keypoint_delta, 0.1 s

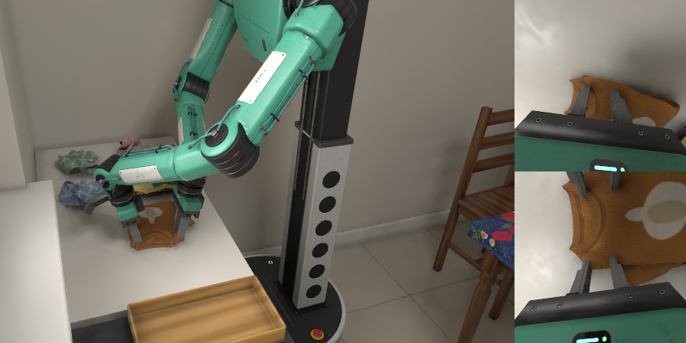R -164 829 1131, -20 98 -7, -39 -1 92, 30. L -278 834 1101, 21 97 7, -38 1 92, 33. Base. Camera 1633, 3 49 87, 100 -7 0

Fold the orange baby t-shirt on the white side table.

R499501500 L500502500501500500500500500 B500500500
